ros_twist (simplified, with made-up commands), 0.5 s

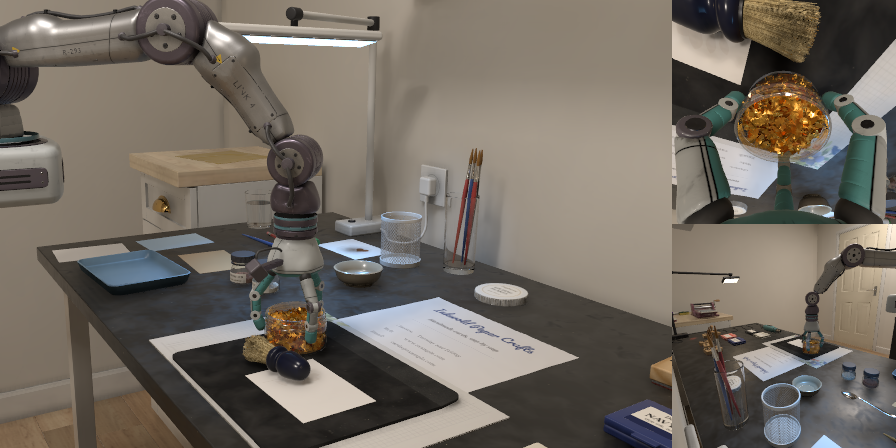R 383 -314 39, 0 0 -100, 8 100 0, 81, tips 0 -48 123, 41 23 123, -41 23 123. Camera -82 -1136 397, 53 82 -22, 84 -54 1

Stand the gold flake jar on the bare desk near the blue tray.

twist: {linear: {x: -0.001, y: 0.002, z: 0.035}, angular: {x: 0.00, y: 0.00, z: 0.00}}
gripper: {position: 0.064}
thumb: {thumb_x: 0.000, thumb_y: 0.018, thumb_z: 0.000}
index: {index_x: -0.022, index_y: -0.012, index_z: -0.002}
middle: {middle_x: 0.022, middle_y: -0.012, middle_z: -0.002}
